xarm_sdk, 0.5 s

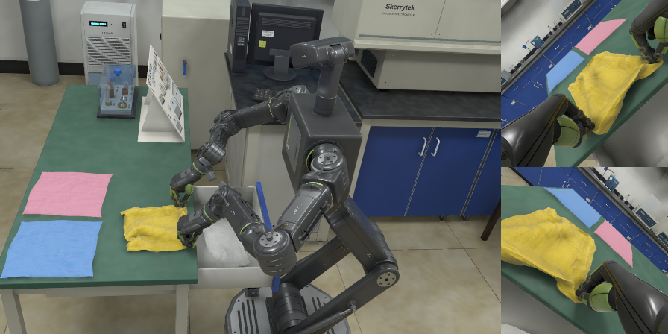R 442 -61 815, -1 1 -100, 100 6 -1, 0, tips 15 45 124, 23 48 125, 6 48 124, -9 40 61, -21 39 55. L 422 158 833, 1 -1 -100, -99 16 -1, 0, tips 14 -42 124, 26 -46 124, 7 -47 126, -10 -43 56, -22 -42 51. Base. Camera 479 1369 1918, -15 -82 -55, -99 12 9
right.set_servo_cartesian([442.1, -60.8, 814.7, -179.2, -0.4, 93.5])
right.set_gripper_position(0)
right.move_thumb(14.5, 44.6, 124.3)
right.move_index(22.9, 48.2, 125.0)
right.move_middle(6.1, 48.4, 124.4)
right.move_ring(-9.4, 40.2, 61.3)
right.move_little(-20.8, 39.1, 55.0)
left.set_servo_cartesian([421.6, 157.7, 832.7, -179.3, -0.2, -99.2])
left.set_gripper_position(0)
left.move_thumb(13.7, -41.5, 124.1)
left.move_index(25.8, -46.2, 124.4)
left.move_middle(6.6, -47.0, 125.5)
left.move_ring(-10.0, -43.2, 55.9)
left.move_little(-21.9, -41.7, 50.7)
base.move(0.0, 0.0, 0.0)

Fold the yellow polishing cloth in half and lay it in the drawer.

right.set_servo_cartesian([448.0, -60.6, 812.4, -179.3, -0.3, 93.6])
right.move_thumb(18.6, 72.7, 110.1)
right.move_index(19.4, 35.4, 119.1)
right.move_middle(4.8, 37.4, 117.9)
right.move_ring(-9.8, 40.6, 57.4)
right.move_little(-21.1, 40.2, 52.0)
left.set_servo_cartesian([421.8, 158.3, 832.4, -179.3, -0.2, -99.2])
left.move_thumb(18.5, -70.0, 110.0)
left.move_index(18.3, -33.4, 117.9)
left.move_middle(3.9, -33.0, 116.8)
left.move_ring(-9.9, -42.7, 55.9)
left.move_little(-21.6, -41.6, 50.7)
